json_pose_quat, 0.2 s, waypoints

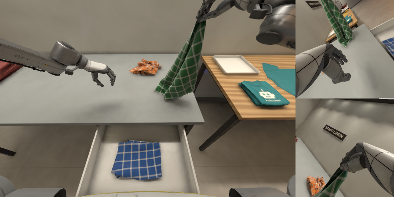R 643 -206 1253, 55 40 -73, 58 44 68, 0, tips 18 45 135, 25 56 135, 6 54 136, -11 51 131. L 614 233 942, 2 -7 -100, -31 95 -8, 39, tips 14 -23 134, 25 -78 135, 6 -78 135, -11 -79 131. Base. Head 0 49. Camera 134 0 1365, 66 0 -75, 0 -100 0
{"right": {"position": [0.643, -0.206, 1.253], "rotation": [0.168, 0.416, 0.832, 0.327], "gripper": 0.000, "thumb": [0.018, 0.045, 0.135], "index": [0.025, 0.056, 0.135], "middle": [0.006, 0.054, 0.136], "ring": [-0.011, 0.051, 0.131]}, "left": {"position": [0.614, 0.233, 0.942], "rotation": [0.004, -0.155, 0.987, -0.038], "gripper": 0.039, "thumb": [0.014, -0.023, 0.134], "index": [0.025, -0.078, 0.135], "middle": [0.006, -0.078, 0.135], "ring": [-0.011, -0.079, 0.131]}, "base": [0.000, 0.000, 0.000], "head": [-0.001, 0.849]}

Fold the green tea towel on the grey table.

{"right": {"position": [0.643, -0.226, 1.231], "rotation": [0.161, 0.419, 0.837, 0.314], "thumb": [0.020, 0.064, 0.129], "index": [0.023, 0.047, 0.132], "middle": [0.006, 0.047, 0.133]}, "left": {"position": [0.615, 0.233, 0.942]}, "head": [0.000, 0.849]}
